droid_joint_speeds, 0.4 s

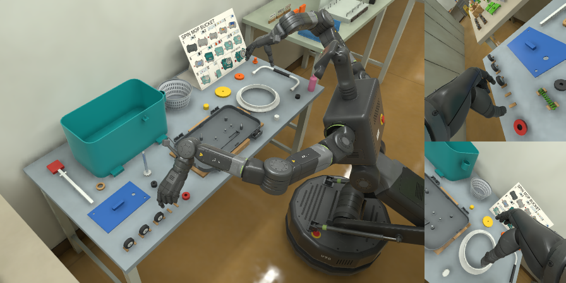R joints 151 26 -82 95 -90 98 -111, 550 -58 982, 0 0 -100, 100 0 0, 96, tips 15 -12 123, 21 106 124, 4 106 125, -13 107 122, -28 104 102. L joints 143 64 -119 65 67 -83 76, 614 634 775, -1 -1 -100, -24 -97 1, 42, tips 15 -8 125, 15 -86 126, 7 -44 74, -10 -41 66, -21 -39 60. Torso joints 49. Base. Camera 133 1261 1848, 31 -63 -71, -90 -44 0

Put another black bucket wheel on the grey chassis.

[-0.01, 0.00, 0.00, 0.01, 0.00, -0.01, 0.00, 0.00, 0.000, 0.000, 0.000, 0.000, 0.000, 0.000, 0.000, 0.000, 0.000, 0.000, 0.000, 0.000, 0.000, 0.000, 0.000, -0.23, -0.24, -0.02, -0.82, 0.24, 0.36, -0.47, 0.56, 0.000, 0.000, 0.000, 0.000, 0.000, 0.000, 0.000, 0.000, 0.000, 0.000, 0.000, 0.000, 0.000, 0.000, 0.000, 0.002, 0.000, 0.000, 0.000]
